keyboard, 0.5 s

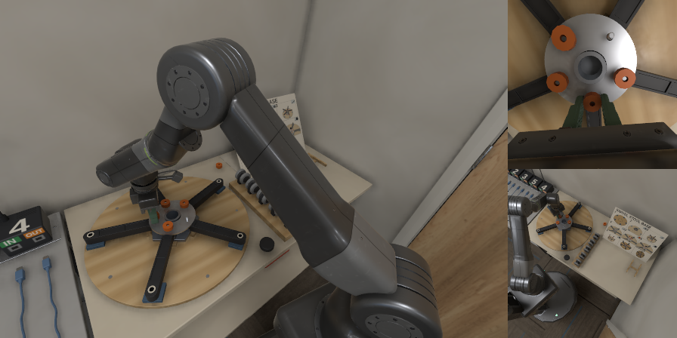R -262 578 483, 0 100 0, 38 0 -93, 28. Base. Camera 641, 5 61 79, 100 -9 0

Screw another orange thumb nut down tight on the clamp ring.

> e31 z15
